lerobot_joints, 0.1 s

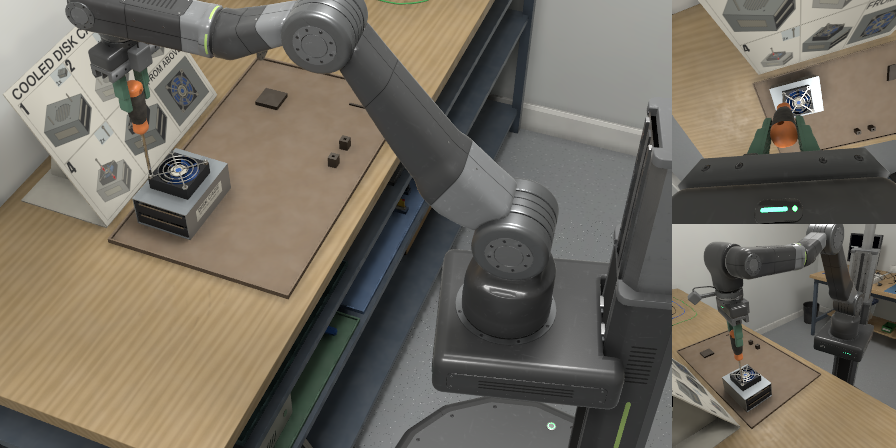R joints 8 49 36 0 95 18, 701 -158 271, 0 0 -100, -44 -90 0, 33. Torso joints 465. Base. Camera 131 1134 1317, 13 -70 -70, -99 -15 -3
{"j1.pos": 8.1, "j2.pos": 49.1, "j3.pos": 36.2, "j4.pos": -0.2, "j5.pos": 94.8, "j6.pos": 17.7, "grip.pos": 30, "t1.pos": 465.2, "forward.pos": 0.0, "left.pos": 0.0, "turn_left.pos": 0.0}

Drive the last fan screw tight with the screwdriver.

{"j1.pos": 8.2, "j2.pos": 49.0, "j3.pos": 36.7, "j4.pos": 0.1, "j5.pos": 94.2, "j6.pos": 48.2, "grip.pos": 0, "t1.pos": 465.0, "forward.pos": 0.0, "left.pos": -0.1, "turn_left.pos": 0.0}
